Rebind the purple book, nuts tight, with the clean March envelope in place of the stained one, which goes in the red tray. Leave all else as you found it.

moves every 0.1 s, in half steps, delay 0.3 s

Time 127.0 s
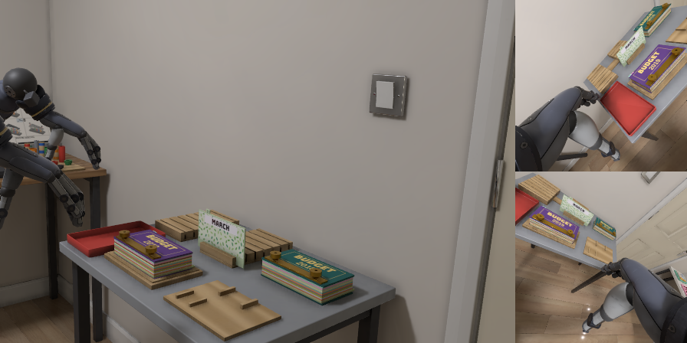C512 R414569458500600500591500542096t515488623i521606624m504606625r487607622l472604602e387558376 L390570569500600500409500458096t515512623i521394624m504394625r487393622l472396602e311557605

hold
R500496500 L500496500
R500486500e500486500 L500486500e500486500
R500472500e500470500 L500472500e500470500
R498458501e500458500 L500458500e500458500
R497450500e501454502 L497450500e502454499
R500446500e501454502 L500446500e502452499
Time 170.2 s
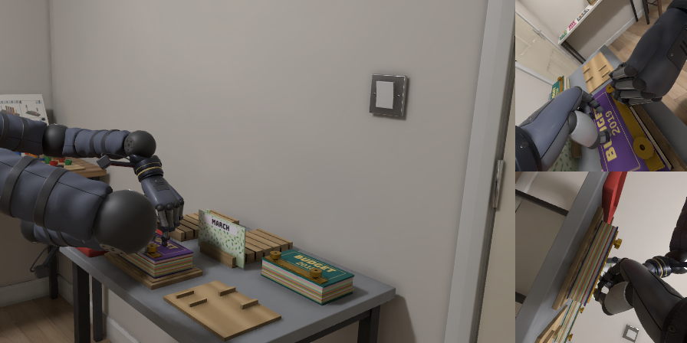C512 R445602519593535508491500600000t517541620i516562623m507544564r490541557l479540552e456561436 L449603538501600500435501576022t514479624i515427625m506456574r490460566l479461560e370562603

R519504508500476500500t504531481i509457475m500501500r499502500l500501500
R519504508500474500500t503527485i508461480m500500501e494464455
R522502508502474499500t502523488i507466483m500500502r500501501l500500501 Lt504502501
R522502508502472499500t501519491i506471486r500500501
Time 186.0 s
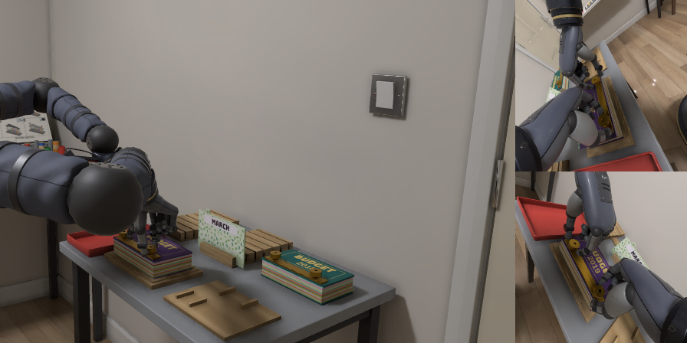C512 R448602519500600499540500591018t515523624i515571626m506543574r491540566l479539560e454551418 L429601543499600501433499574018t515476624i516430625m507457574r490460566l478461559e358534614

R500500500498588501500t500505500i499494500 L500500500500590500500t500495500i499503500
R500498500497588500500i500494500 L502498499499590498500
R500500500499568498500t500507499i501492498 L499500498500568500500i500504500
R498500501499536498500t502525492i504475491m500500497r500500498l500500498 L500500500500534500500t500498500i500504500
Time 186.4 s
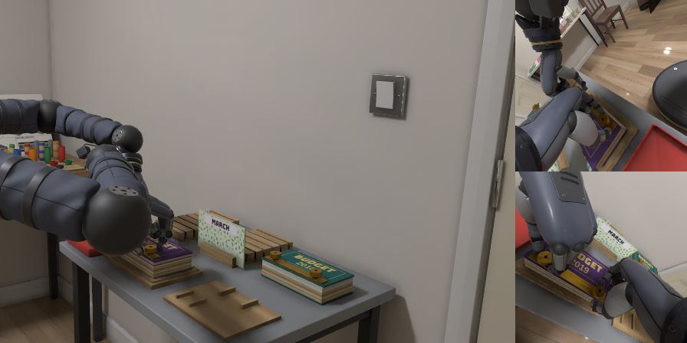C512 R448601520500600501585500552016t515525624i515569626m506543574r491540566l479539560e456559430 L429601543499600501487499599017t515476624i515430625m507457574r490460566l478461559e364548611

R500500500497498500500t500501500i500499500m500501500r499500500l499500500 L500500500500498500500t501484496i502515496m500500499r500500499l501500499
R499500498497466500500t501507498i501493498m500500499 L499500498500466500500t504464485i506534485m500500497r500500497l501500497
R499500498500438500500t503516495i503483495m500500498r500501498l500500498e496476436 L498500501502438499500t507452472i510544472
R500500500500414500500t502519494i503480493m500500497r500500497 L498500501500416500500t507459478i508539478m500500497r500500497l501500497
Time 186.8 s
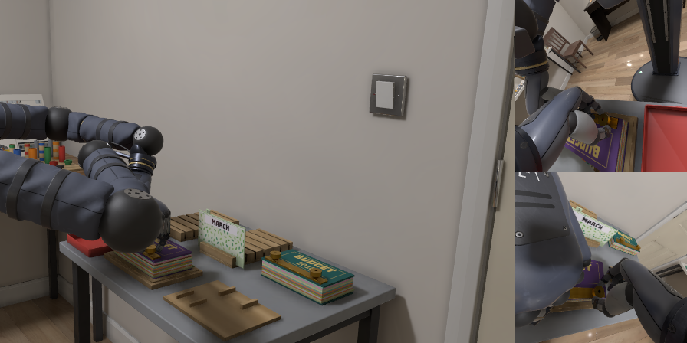C512 R449601520500600500597500526010t514529624i515564625m506543573r490540565l479539559e456562439 L429602543500600500516500599010t515471624i515435625m507457574r490460566l478461559e370550606

R499500498500410500500t501516495i503483494m500500497r500500497l501501497 L499500498500410500500t506464483i506534483m500500497r500500497l501500498e448460535
R499500498501416502500t499513496i502486496m500500497r500500497l501501498 L499500498500418500500t505471488i505528488m500500497l500500498
R500500500501422502500t499510498i502488497m500500497r500500497l501501498 L499500498500424500500t504479492i503521493m500500497r500500497l500500498
R499500498501424502500t498508498i501490497m500500497l501501498e494470464 L499500498498426501500t502486496i502512497m500500497l500500498e483488511
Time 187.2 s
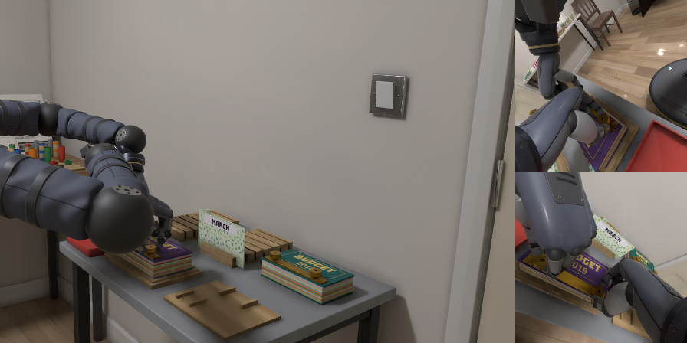C512 R449602520501600499575500567008t517530624i515563625m506544571r490540563l478539557e455558428 L429602543500600500469499595006t514468624i516436624m507457570r490460562l479461556e362548612

R499500498501424502500t498506499i501492498m500500497r500501497l500500498 L499500498498424501500t501494498i501505499m500500497r500499497l500499498
R500500500501424502500t498504499i501495499m500500497l500500498 L500500500500424500500t501496499i501504499m500500497r500499497l500499498
R500500500501422502500t499502499i501496499m500501498 L500502500500422500500m500499498r500499498
R502500499500420500500m500500501r500501500l501500500 L502500499500418500500m500499500r499499500l500499500
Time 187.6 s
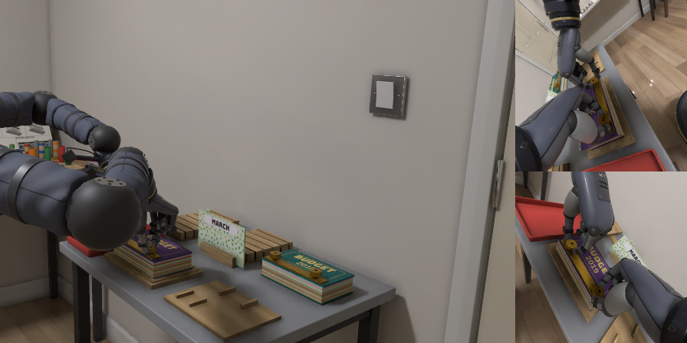C512 R448602520501600499526500596009t516530624i515564625m506544567r490540560l479541554e453552417 L429602543499600500423499564008t515469624i515436625m507456566r490460559l479460553e356541615

R500500500500418500500t499501500i501497499m500500503r500500502l500500502 L502500499500414500500t502491498i501509498
R500500500500408500500i500497499m500499504r500500503 L502502499501406502500t503485496i502514496
R500500500501398502500t499504500i501495499l500499502 L502500499501398502500t503484496i502514496m500500499r500499499l500500499e576518448
R500500500501392502500t499507498i501492498m500501500r499500500l501500500 L502500499501392502500t503485496i502513496
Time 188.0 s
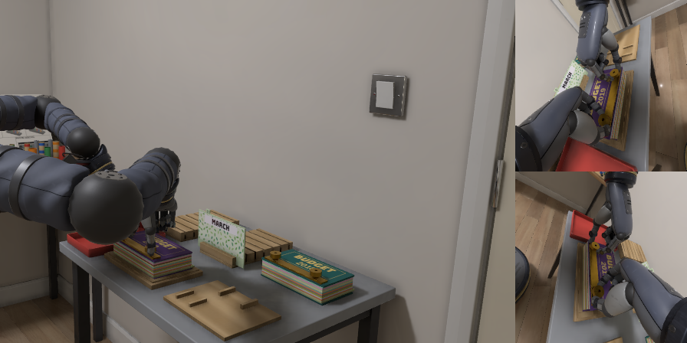C512 R449601520501600499470501595010t515529624i515564626m507544566r490541558l479541553e454551418 L429601543500600499401500511010t515470624i515435625m507456564r490459557l478459552e359544614

R500500500500392500500t499505499i501493499m500501498r500501498l500500499e512502594 L502502499501390502500t502487497i501511497l500499499e585502427
R500500500500398500500t499504499i500495499 L500502500501396502500t503490497i501507498m500499499r500499499e578464425
R500498500500408500500t499503499i500496499r500500499e505482584 L500500500503408503500t502493498i500505499e568442431
R500500500500440500500t500501500i500499500m500500501r500499501 L500500500503440503500t501497500i500502500m499500500l500501500e541454453
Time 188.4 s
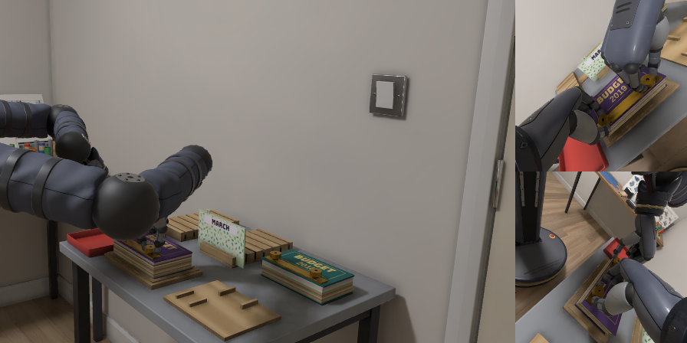C512 R448602520500600500413500549010t515529624i516564625m507544568r490541561l479540555e457554431 L429601542500600498420499441009t514470624i516436625m507456564r490458557l478459551e373548604

Rt500500499i500501500l501500501e501494523 L501500502501474502500t500501500i501500500m500501501r500501500e518468478
R500500500499512498500t500499500i500502500 L498500501501512502500t500502500i500499500e500466497
R500500500499542498500t500498500i501504500 L498500501501542502500t500502500i500497500
R500500500502570499500t500496500i501505500 L500500500500568503500t500503500i500496500e465472542
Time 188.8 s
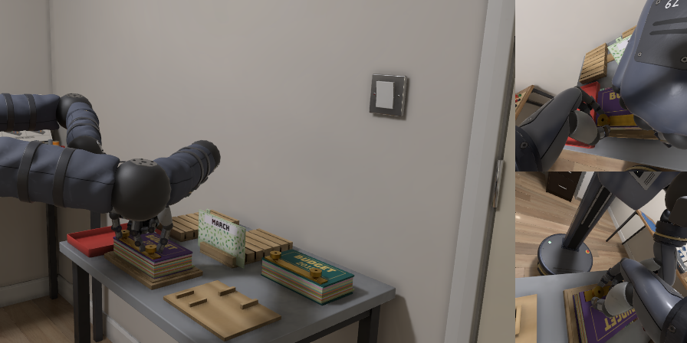C512 R448601520499600500400499497011t515528625i515564626m507544567r490541560l478540554e458552448 L429601542501600499462500408011t514471625i515435625m506455563r490457556l478458551e385540591

R499500498502590499500i500504500m500500502r500500501l500500501e495498416 L500500500498588501500
R499500498500602500500m500499504r500500502l500499502 L497498500500602500500t501503500m500501503r500500503l501501502e431492570
R499500498500606500500i499501500m500499505r500500503l500499503 L497498500500608500500t501502500m500500506r500501504l501501505
R500500500500602500500 L498500501499602498500i500499500m499500506r500503504l501501505e425494557
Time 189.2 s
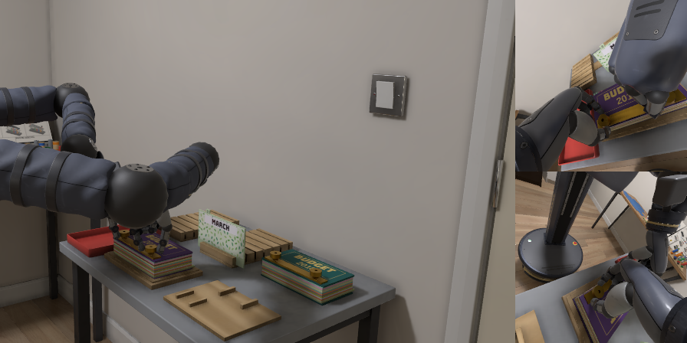C512 R449602520500600500406500533017t515525624i516568626m507544568r490541560l479540555e458552441 L429602543500600499431499427015t514474625i515432625m507456564r490458556l478459551e382534595

R500498500503594500500r500500502l500500502 L500500500499594498500m499500506r500501505l500500502
R500498500503586500500m499500502r500500502l500500502e489476455 L500498500499586498500m500500502r500500504l500500502
R497498500501578502500 L501498502499576498500i499500500m500500502r500499503
R497500500500570500500e493508482 L500500503498570501500m500500502r500500502
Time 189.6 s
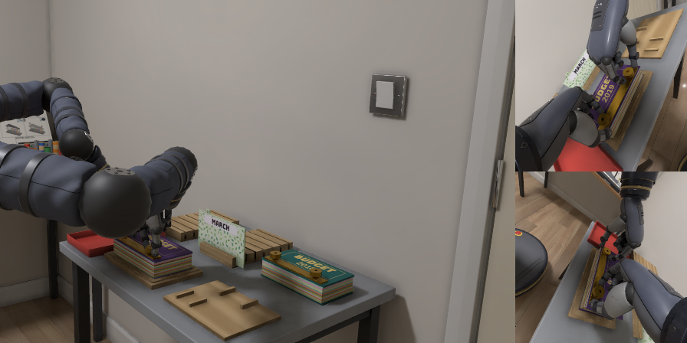C512 R449602520501600500461501592018t515523624i515570626m507543573r490541564l478539558e455550420 L429602542499600500400499502018t515476625i516430625m506456571r490460562l478460556e364531610

R500502500500568500500m500501500r500499501e493536495 L501500502498568501500r500500502l501500502
R501502502500566500500e495550507 L503498500499564498500m500500502
R501500502500562500500e496554517 L503498500499560498500e500516503
R501498502500560500500 L501500502500560500500l500501501e502554509
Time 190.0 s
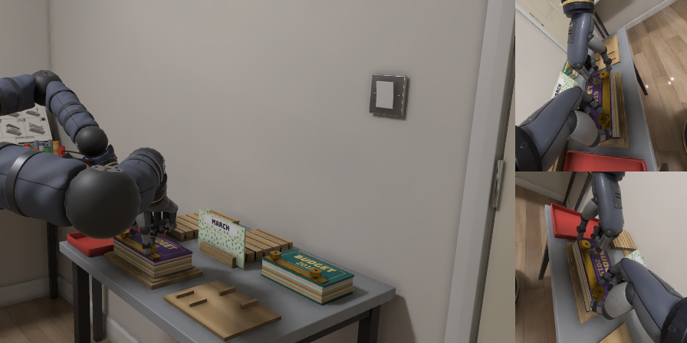C512 R448602519500600500514500599018t515523624i515570626m506543574r490541565l478539559e453550416 L429602543498600500416499554018t515476625i515430625m506457573r490460565l478460558e359526613

R501500502500568500500e504532536 L500502500500568500500e505592506
R500500500500580500500 L498502501499580498500e518608493
R500502500500588500500t500505500i500494500 L498502501500590500500t500495500i500505500
R501500502499590498500 L500498500500592500500
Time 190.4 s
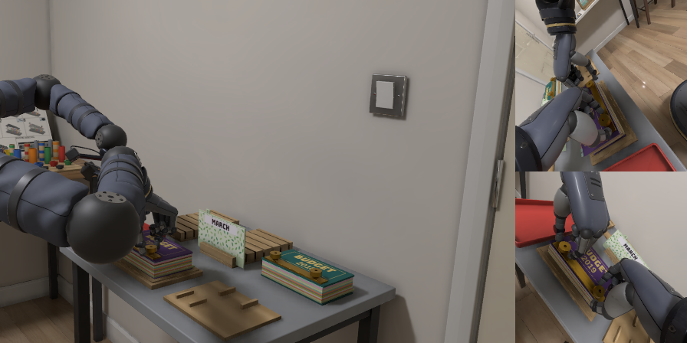C512 R449601520500600500558500582019t515523624i515570626m506544574r490540566l478539560e453559420 L429601543499600501448499586018t515476625i515430625m506457574r490460566l478461559e360535614

R500500500497582500500 L500498497499584498500i500505500
R497500500497552500500t501506499i501492498 L499500498499552498500t501484496i502516496m500500499r500500499l501500499
R497500500497516500500t502517495i503482494m500500497r500500497l501500498 L500500500502516499500t503469487i505530487m500500497r500500497l501500497
R497500500500480500500t502520493i503478492e502486483 L498500501503480500500t502477492i504522492
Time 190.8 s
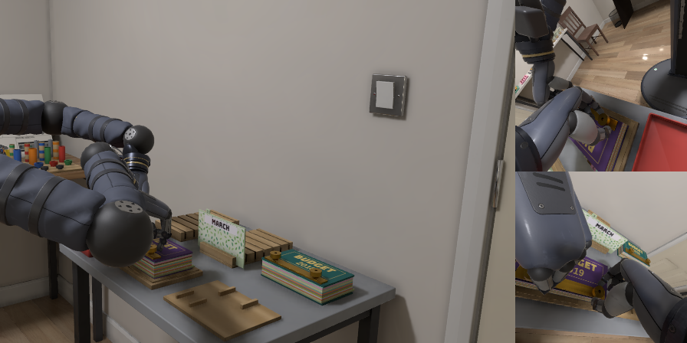C512 R449601520500600501595500532012t515528624i515566626m506544574r490540566l478539560e454566437 L429601543499600500510500599012t515472625i515434626m506457574r490460566l478461560e369548607

R499500498500452500500t502519494i503480493m500500497r500500497l501501497 L499500498501452502500t502482495i502518494m500500497r500500497l501500497
R499500498500426500500t501516495i502483494m500500497r500500497 L499498498500426500500t504484495i500517494m500500497r500500497l501499497
R500500500500410500500t500517495i503482494m500500497r500500497l501500498 L500498500502412499500t505486496i500514496m500500497e445466537
R500498500500414500500m500500497r500500497l500500498 L500500500500416500500t505490497i501509497m500500497r500500497l500500498e460446527
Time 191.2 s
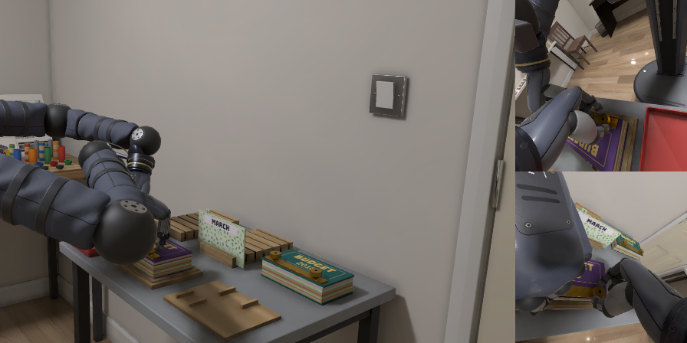C512 R448602520500600500592500539009t516530624i515563625m506544571r490540563l479539557e455565435 L429602543499600500501500600007t513469624i517436625m506457571r490460563l479461557e367548609

R500498497500424500500t500515496i503484495m500500497r500500497l500500498 L500500500500424500500t504492498i501507498m500500497l500500498
R500498500501428502500t499510497i502488496m500500497l500500498e494468455 L500500500500430500500t503495499i501504499m500500497r500499497e482448507
R500500500501430502500t498506498i501491497m500500497r500501497l500501498e500446469 L498500501500432500500t502496499i500504499m500499498r500499499l500499499
R500500500501432502500t498504499i501493498m500500497l500501498e505440481 L497500500500432500500t501495499r499498499
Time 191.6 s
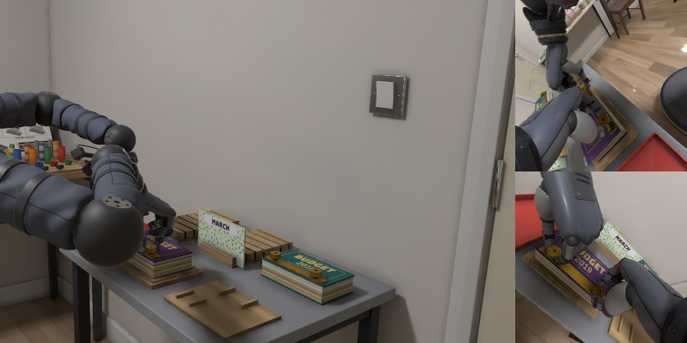C512 R448601520501600499553500585008t516530624i515564625m506544567r491540560l479540554e453560420 L429602543499600501444499583008t515470624i516436625m507456567r490460560l479461554e359539614

R502500499501434502500t498506499m500501498 L500500500500432500500t501495499i500505499r499499500l500499501
R502498499501430502500t499510497i502488497r499502499l500501499e503482500 L500500500500428500500t501492498i501509498l500499500
R500498500501424502500t500514496i502485495 L501500502500422500500t501491498i501510498m500500499r500499499l500499499
R500500500500418500500t500511497i502486496 L503500500499418498500t501493498i501508498r500499498
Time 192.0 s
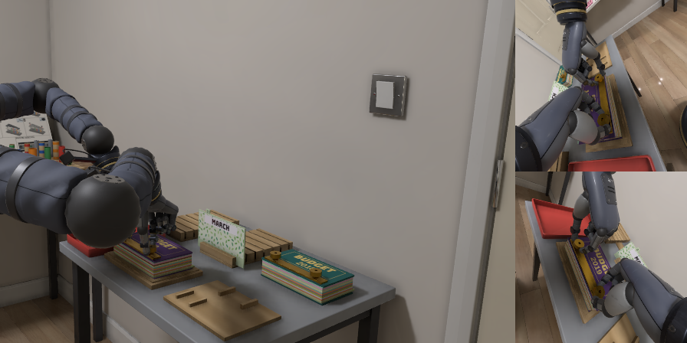C512 R448601520500600499506500600010t515529624i515564625m506544564r491541557l479541552e453550416 L429602543499600501411499546009t515469624i515435625m507456565r490458558l479460553e358533614

R500500500500408500500t500509498i502488497l500500499 L501500502499408498500t501495499i500506499e554520465
R500498500500400500500t499507499i501491498r500501499 L501500502500400500500t501497499i500503499m500500501r500500501
R500498500501394502500t499505499i501493498e515512581 L501500502501394502500t501498499m500500502r500501502l501501502e580516437
R500500500501390502500t499504499i501494499r500500501l501500501 L500500500501390502500i500502499m500500503r500501503l501501503e581514428
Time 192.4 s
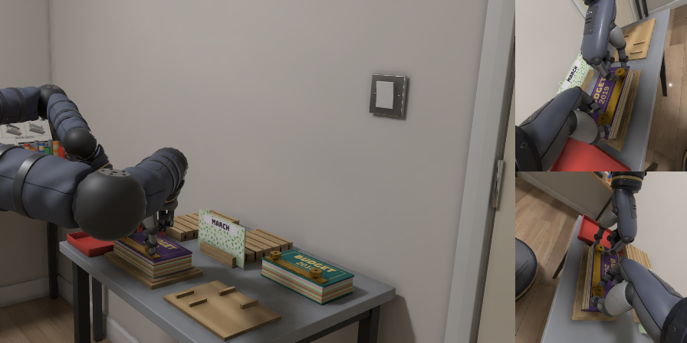C512 R448601519500600499448501586009t515530624i515563625m506545563r490542556l478542551e455551422 L429601543500600499401500487009t515470624i515436625m507456564r490457557l478459552e366537610

R500500500502396499500t499503499i501495499m500500502l501499502 L500500500501396502500t501496499m500500503r500501503e574498426
R498500501502406499500t499502499i501496499e506486586 L500500500501406502500t501495499i500503499e562476431
R500500500499436498500t499501500i500499500m500500501l499500500 L500500500501436502500t500498500i500502500m500500499r500500499l500500499e539468450
R500500500499470498500t500501500i500501500m500500499r500500499l500500499 L500500500500470500500t500501500i500499500e517474476
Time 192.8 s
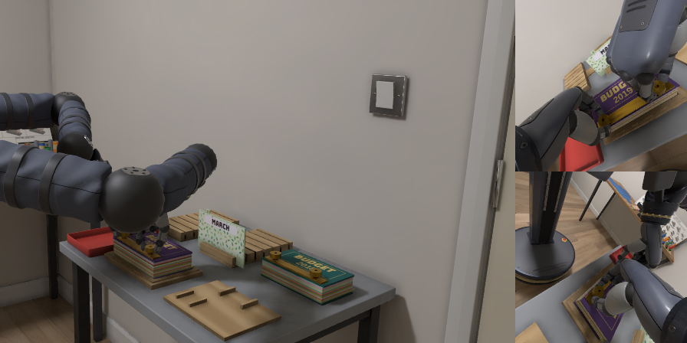C512 R448601519499600501403499525010t515529624i515564626m506545564r490542557l479541552e458552441 L429601543500600499438499421010t515471624i515436625m507456567r490459560l479460554e382540596

Rt500499500i499502500l500501499 Lt501503500i500498500
Rt500497500i500503500 Lt501504500i500497500
Rt500496500i500504500 Lt501504500i500496500
Rt500496500i500504500m500499503r500499502l500499501 Lt500503500m500500502r500500502l500500502
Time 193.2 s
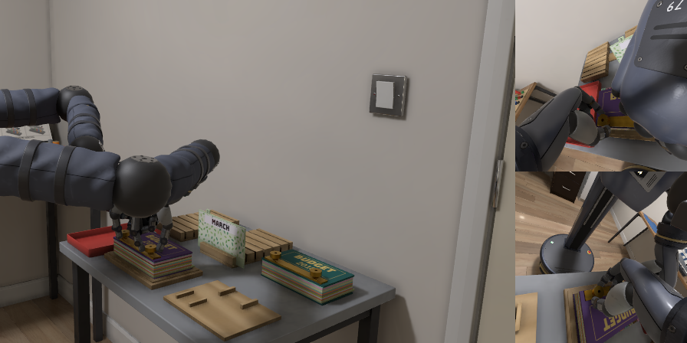C512 R448601520500600501400500495012t515528624i515565626m506545564r490542557l478541552e458551448 L429601543501600499464500407012t514472624i515435625m507456566r490459559l478460554e386535590

Rm500499505r500499504l501497503 Lm500501505r500500503l500500503
R500500500500514500500m500500506r500499503l500499503 L500500500500514500500i500499500m500500506r500500503l500500503
R500500500500536500500i500501500r500499506l501499505 L500500500500536500500m499500505r500500503
R499500498500562500500m500501504e500500443 L498498501500562500500l500500502e470478535
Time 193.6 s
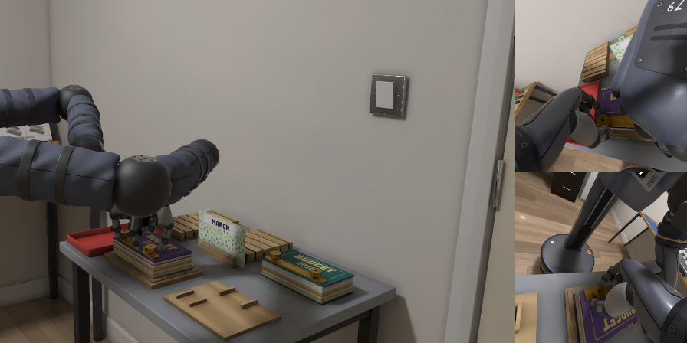C512 R448601520500600500400500495018t515524624i515569626m506544565r490542558l478541552e458551448 L429601543501600499464500407018t515476624i515431625m507456567r490459560l478460554e387534589

R499498498500584500500m500500502r500499504l501499504 L497498500500584500500m500500502r500500502
R500498500500600500500m500500502r500500502l500500502 L497498500500598500500e439476561
R500500500500606500500m500500502r500500502l500500502 L498500501500606500500m500500501r500501501l501500501
R500500500503602500500e485482416 L500500500500602500500r500501501e426486561
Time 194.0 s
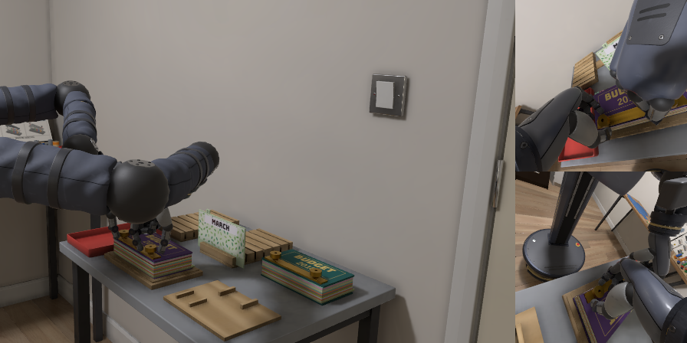C512 R448601520500600500407500536019t515523624i515571626m506544571r490540564l479539558e458551438 L429601543500600499429499430018t515476624i515430625m506457573r490459564l478460558e380531597

R499500498503594500500 L500498500499594498500
R499498498501586502500m500499501 L500498500499586498500r500500501l500501501e444482536
R498498501501576502500 L500500500499576498500r500500501
R498498501500568500500 L500500500498568501500e478460505
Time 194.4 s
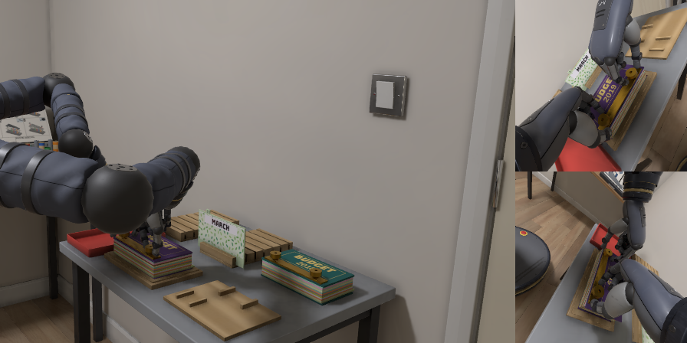C512 R449601520501600500456500590019t515523624i515571626m507544573r490540566l479539560e455548421 L429602542499600500400499497018t515476624i515430625m506457574r490460565l479460559e366528609

R500502500500564500500e494522489 L500500503498564501500
R502500499500560500500e493544495 L501498502499560498500
R502500499500556500500e495546504 L503500500499554498500
R501500502500554500500e499544514 L503500500500550500500e499536511
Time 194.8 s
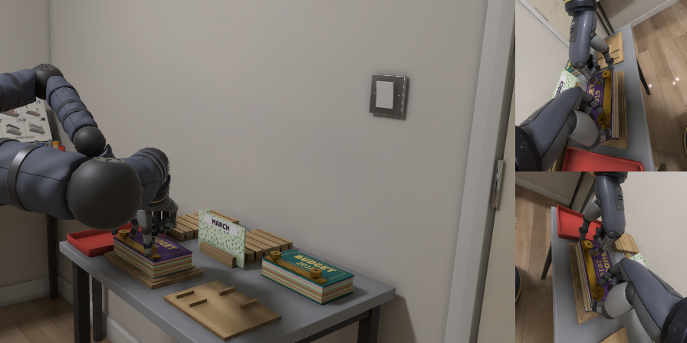C512 R448601520500600500501500600019t515523624i515571626m507543574r490540566l479539560e454545416 L429601543499600500409499542018t515476624i515430625m506457574r490460566l478461559e361523611

R500500503500552500500e498548523 L500500500500552500500e494574521
R500500503500556500500 L498500501500558500500e495592519
R498500501499570498500 L498500501500572500500e508604506
R500500500499584498500t500503500i500496500 L500500500500586500500t500498500i500501500
